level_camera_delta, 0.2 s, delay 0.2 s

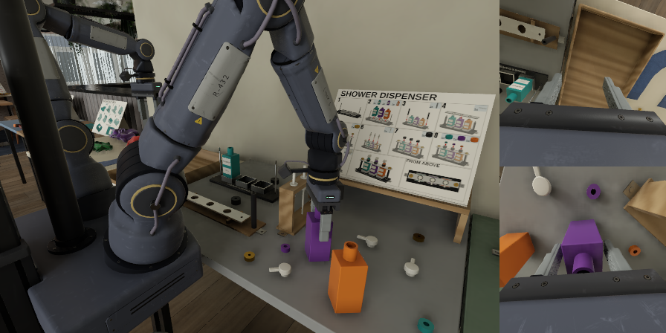R 160 361 555, 1 100 0, -3 0 100, 66. L -364 163 987, 0 100 0, -88 0 48, 66. Base. Camera 444, -1 35 94, 100 2 0

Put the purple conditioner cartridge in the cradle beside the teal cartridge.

R500500500500500500473 L500500500 B500500500
